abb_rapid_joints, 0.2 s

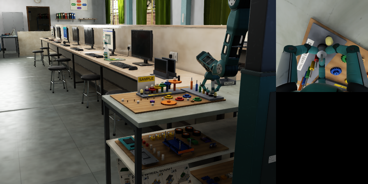R joints 9 9 94 -42 -94 -104, 427 -131 812, 1 -4 -100, 2 100 -4, 22, tips 0 -20 135, 16 10 135, -16 9 136. Torso joints 714. Base. Camera -960 968 1241, 89 -38 -24, -40 -92 0
MoveAbsJ [8.5,8.6,94.3,-41.8,-93.8,-103.7], vmax, fine, tool0;
g_MoveTo 21.7;
Set_thumb [0.0,-19.6,135.1];
Set_index [16.5,9.5,135.5];
Set_middle [-16.3,9.4,135.5];
Set_torso [714.0];
Set_base [0.0,0.0,0.0];

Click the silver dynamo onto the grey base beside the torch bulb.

MoveAbsJ [9.3,8.9,92.9,-40.3,-93.0,-103.6], vmax, fine, tool0;
g_MoveTo 6.9;
Set_thumb [0.0,-15.3,133.0];
Set_index [7.4,2.5,127.7];
Set_middle [-7.3,2.4,129.5];
